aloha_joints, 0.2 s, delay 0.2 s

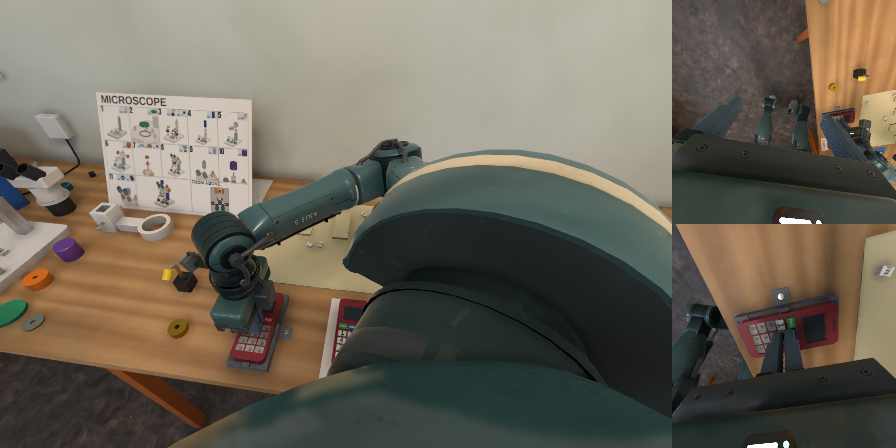R joints 56 55 -74 130 -112 92 46, 325 -194 823, 0 0 -100, 44 -90 0, 5. L joints 121 24 -98 83 -63 98 -122, 470 97 1120, 0 0 -100, 0 -100 0, 110. Torso joints 353. Base. Head -57 43. Camera 73 -69 1287, 40 -61 -68, -84 -55 0
[2.112, 0.424, -1.719, 1.445, -1.093, 1.713, -2.123, 1.00, 0.982, 0.967, -1.296, 2.271, -1.963, 1.609, 0.799, 0.04, 0.353, 0.000, 0.000, 0.000, -0.994, 0.751]

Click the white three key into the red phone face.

[2.113, 0.423, -1.718, 1.441, -1.092, 1.715, -2.124, 1.00, 1.011, 1.132, -1.247, 2.237, -1.870, 1.563, 0.476, 0.21, 0.353, 0.000, 0.000, 0.000, -0.992, 0.750]
